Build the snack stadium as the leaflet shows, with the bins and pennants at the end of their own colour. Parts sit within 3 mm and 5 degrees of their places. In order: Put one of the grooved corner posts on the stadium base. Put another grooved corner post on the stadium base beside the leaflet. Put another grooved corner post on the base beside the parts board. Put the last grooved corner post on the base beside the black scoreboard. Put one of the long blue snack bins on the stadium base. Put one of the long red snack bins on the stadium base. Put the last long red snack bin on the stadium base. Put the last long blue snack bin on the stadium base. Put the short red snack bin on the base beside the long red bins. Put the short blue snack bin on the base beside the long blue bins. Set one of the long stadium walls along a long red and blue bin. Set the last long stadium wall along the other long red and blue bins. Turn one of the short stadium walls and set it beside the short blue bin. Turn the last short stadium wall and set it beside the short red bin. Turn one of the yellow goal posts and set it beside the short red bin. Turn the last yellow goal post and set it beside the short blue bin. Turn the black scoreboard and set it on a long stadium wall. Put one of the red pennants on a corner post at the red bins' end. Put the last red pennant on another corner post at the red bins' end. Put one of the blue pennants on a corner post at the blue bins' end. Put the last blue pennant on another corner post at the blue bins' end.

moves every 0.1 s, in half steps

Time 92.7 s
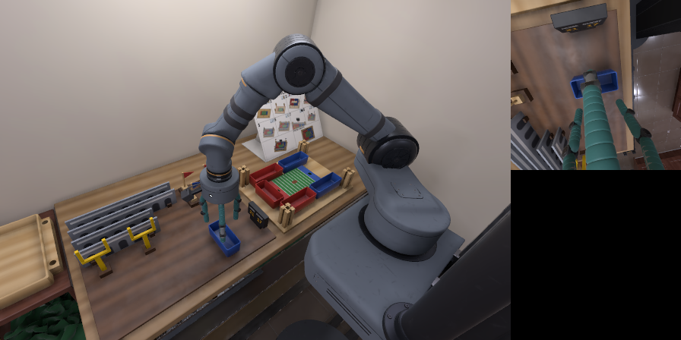C539 R485655372501600500593500464088e522536373

R497524497
hold
hold
hold
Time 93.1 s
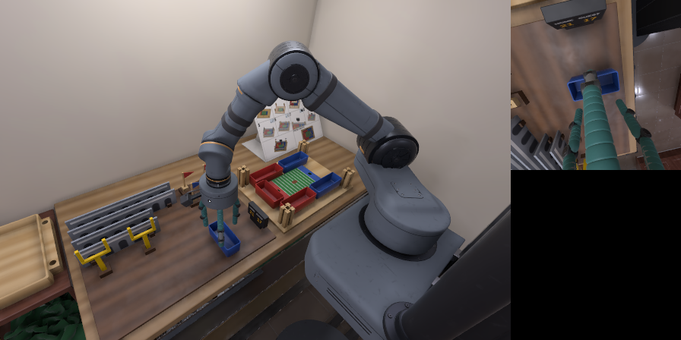C539 R484658372500600500593500462088e520538373

R498520499500500500500
R498538499500502500500
R500538500
R500530500
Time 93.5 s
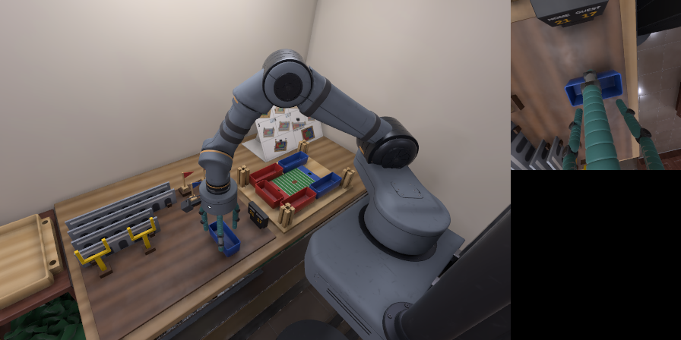C539 R484664372500600500592500462088e518542372

R500524500
R500518500
R500510500
hold
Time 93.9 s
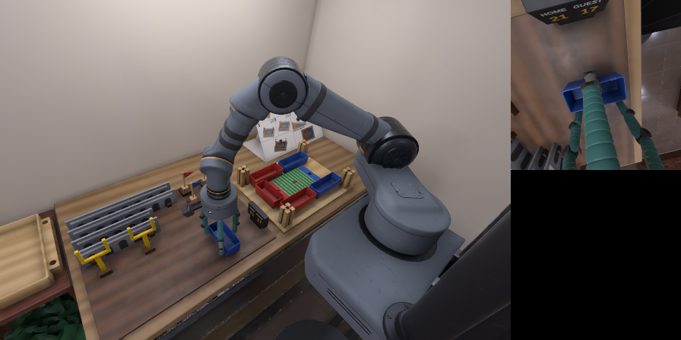C539 R484668372500600500592500462088e516545372

hold
R502500501500500500480
hold
R500500500
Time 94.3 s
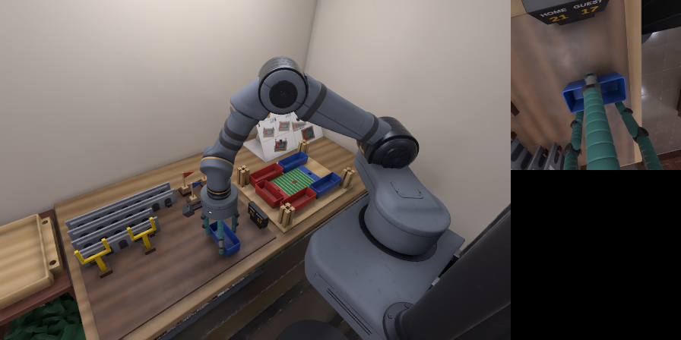C539 R484668372500600500592500462077e516545372

hold
hold
hold
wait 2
R500472500
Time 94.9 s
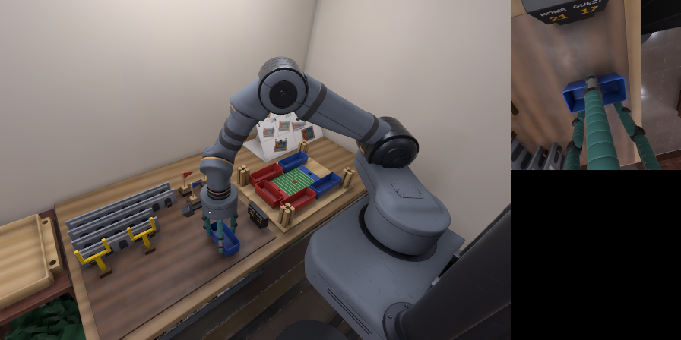C539 R484668372500600500592500462072e516545372

R505444504
R522420521
R543412542
R565426566
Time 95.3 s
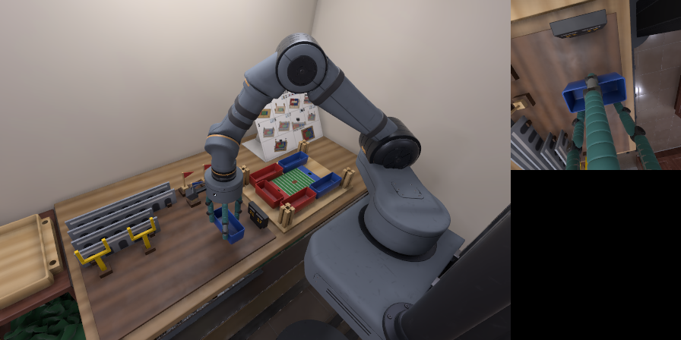C539 R488652376499600500592501462072e526533375

R581450581
R587468589
R590478592
R591486590
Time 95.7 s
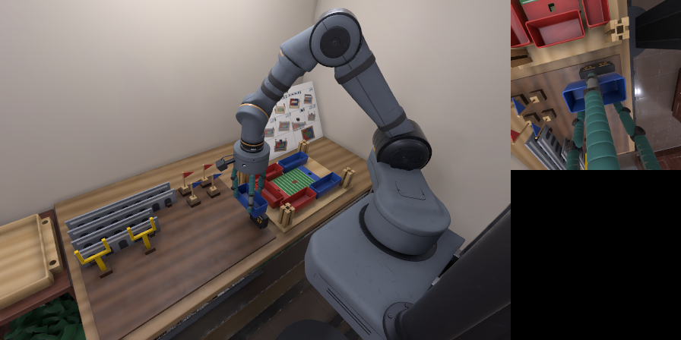C539 R507644395499600499592501462072e543524385

R591490590e573490544
R590492592
R591494590501498498500
R591496590
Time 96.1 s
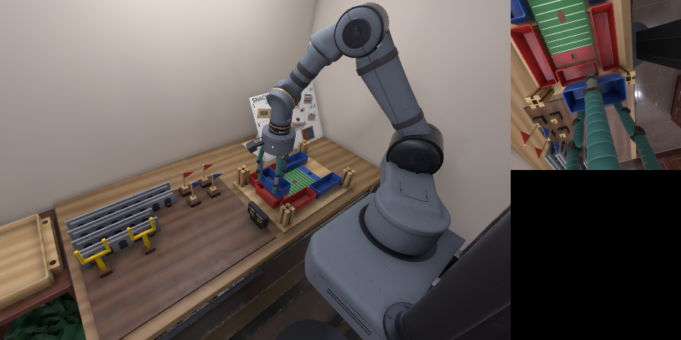C539 R527642415499600499593500462072e558522395

R588498591
R587500592
R590502592500500500500
R590502592
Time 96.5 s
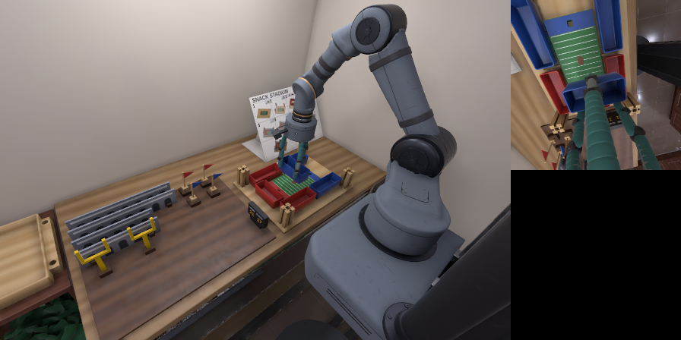C539 R547642435500600499593500463072e571524406

R590504592
R590508592
R588512591
R587520586
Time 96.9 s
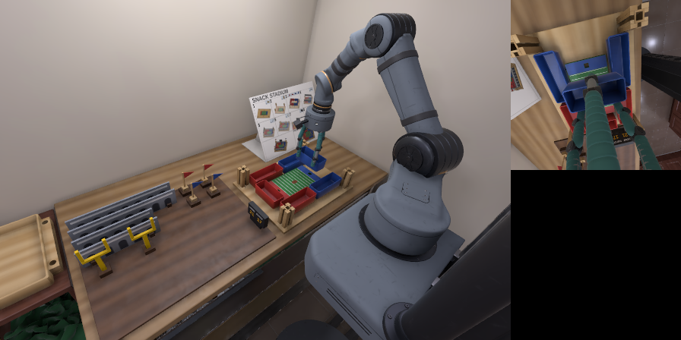C539 R567643455499600499593500463072e583529417

R577530579e546546542
R550542553e528546535
R523544525
R504528508
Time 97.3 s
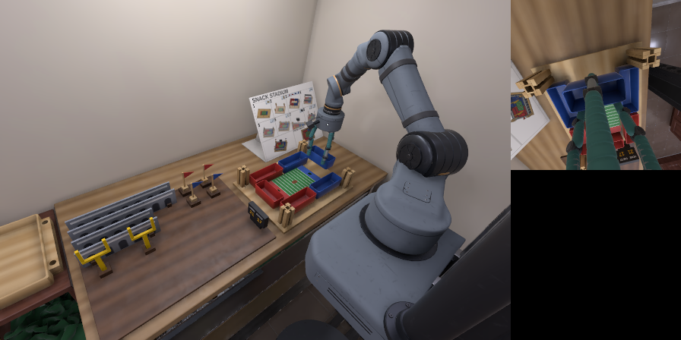C539 R579650466500600498593500463072e589538425

R497508500503498500500
hold
hold
R500518500
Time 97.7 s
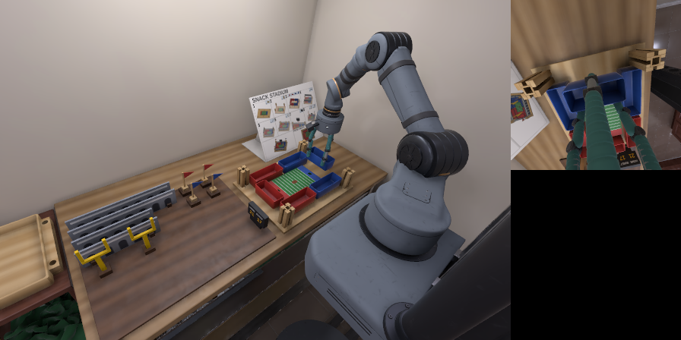C539 R579653466500600500593500464072e589538425

R502538501
R502546501
R501544498
R501534498
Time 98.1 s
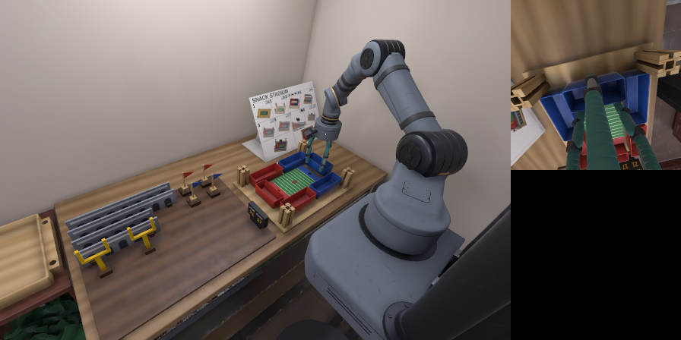C539 R579662467500600500593500464072e589544429

R501522498
R500516500
R498514499
hold
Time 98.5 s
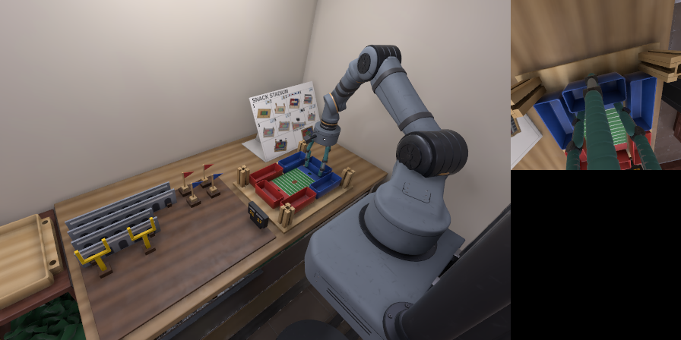C539 R579666466500600500593500463072e588547430

R499502502
R500500500
hold
R500500500502502501516
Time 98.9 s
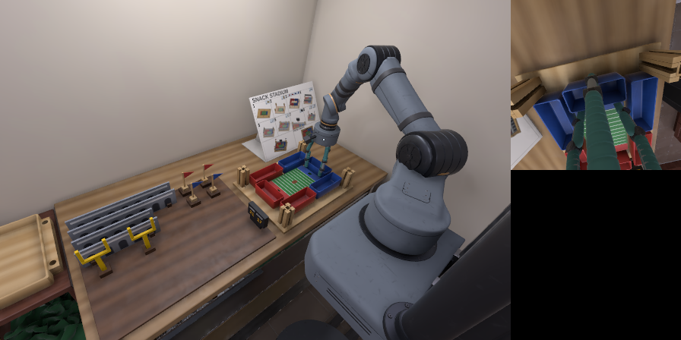C539 R579666467500600500593500463072e588547430

hold
R500502500500500500500
hold
R500500500
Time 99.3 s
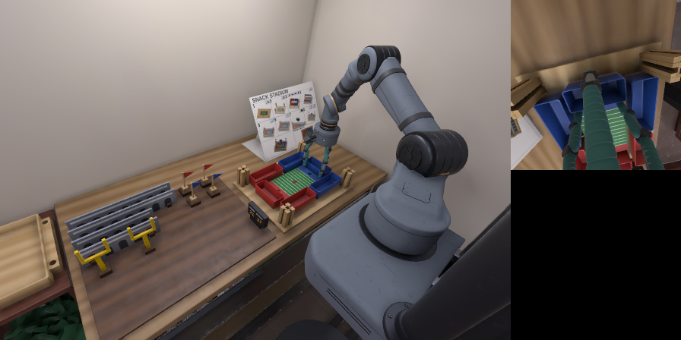C539 R579666467500600500593500463088e588548430

hold
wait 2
R498476499
R493450499500498500500
R465432494500492500500
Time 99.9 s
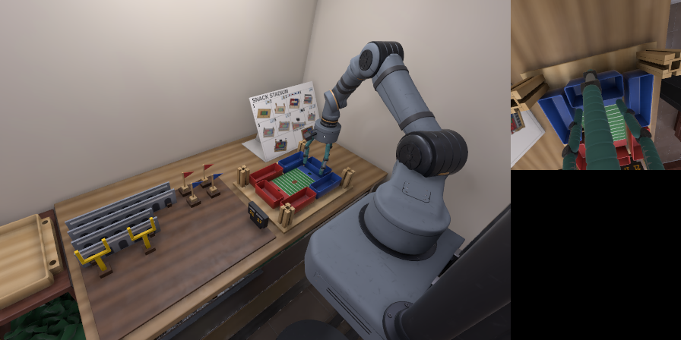C539 R579661467500600501593501464088e588543428

R434430486498486499500
R407442479498478499500
R393458478498470499460
R387470475498464499460
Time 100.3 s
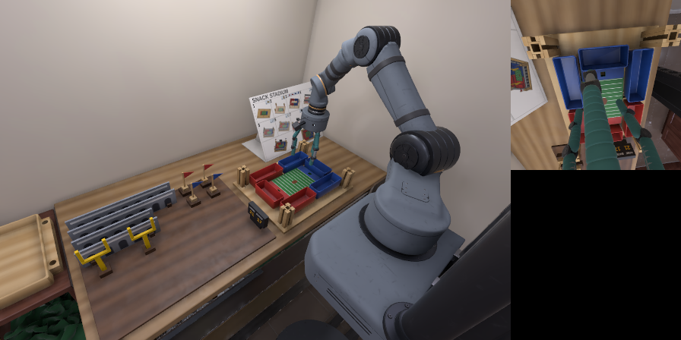C539 R560648463500600501598500479088e577535423

R386476477500460500460
R384482476499456502460e433504483
R384484476499454502460
R389486477500454500466
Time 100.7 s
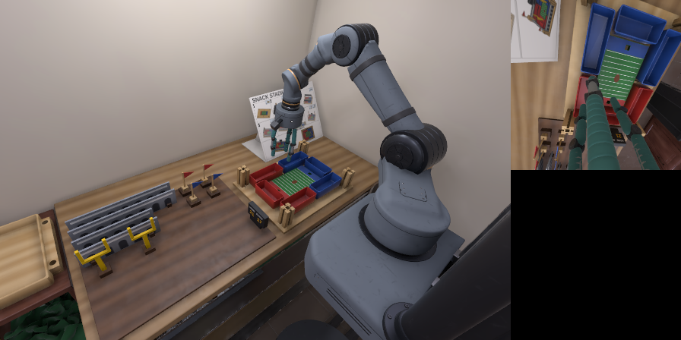C539 R538644458500600500600500507061e562535419

R396488477500456500500
R418492483499464502500
R445494490499476502500
R474498496502488501500
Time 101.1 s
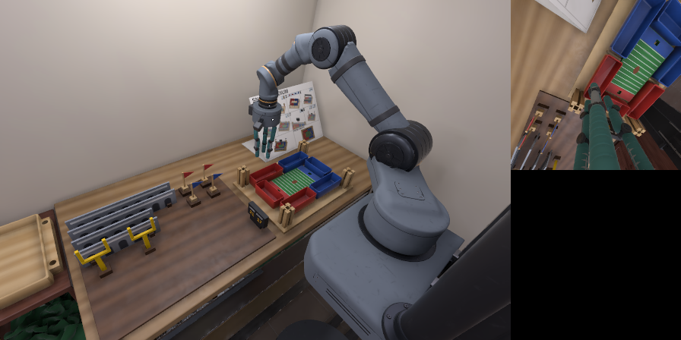C539 R517641453500600500593500538032e550536417

hold
hold
hold
B500501500
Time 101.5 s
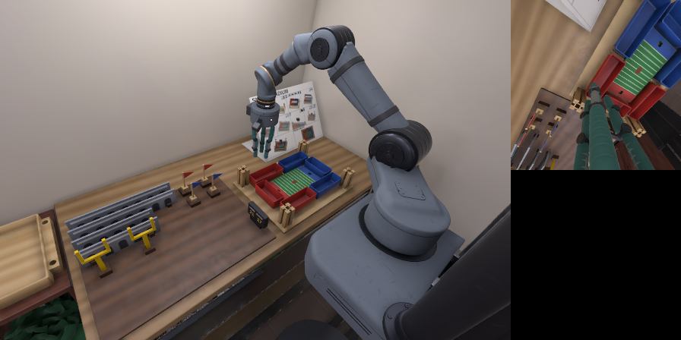C539 R516642453500600501592500539032e549536417

B500507500
B500518500
B500530500
B500541501
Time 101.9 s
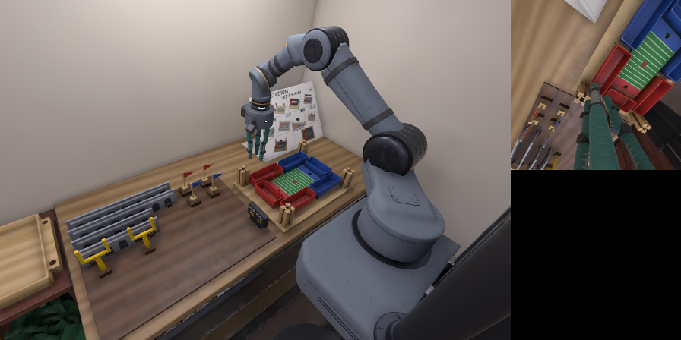C539 R509642448499600500592500539032e544536412

B500551501
B500558500
B500562500
B500564501
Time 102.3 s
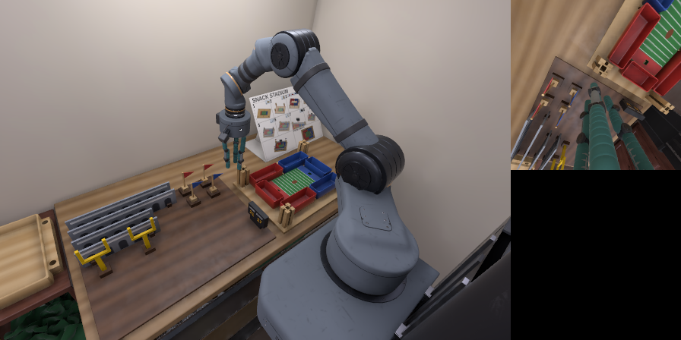C539 R488642432500600500592500539032e524536397

B500563501
B500558501
B500552500
B500544500
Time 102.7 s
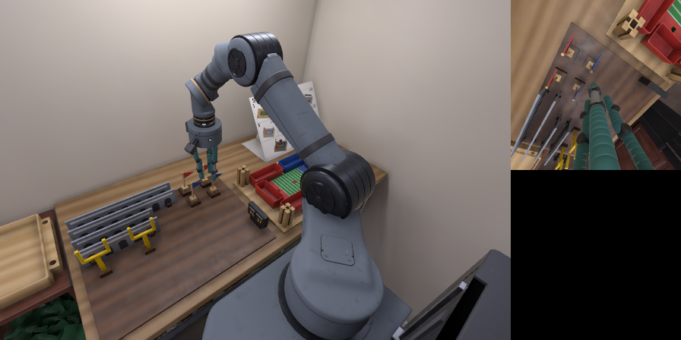C539 R468641416500600501592500539032e503536381

B500534500
B500523501
B500510500
hold
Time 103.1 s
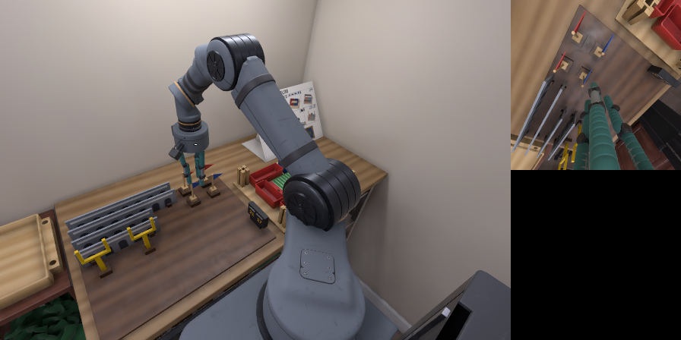C539 R461641411500600501592499540032e495536375

hold
hold
hold
hold
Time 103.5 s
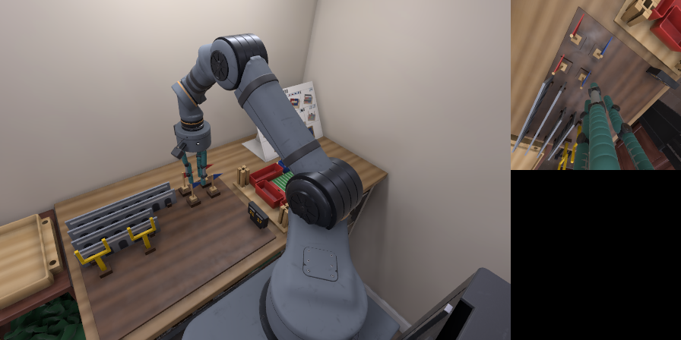C539 R462642412500600501592500539032e495536375

hold
hold
hold
hold
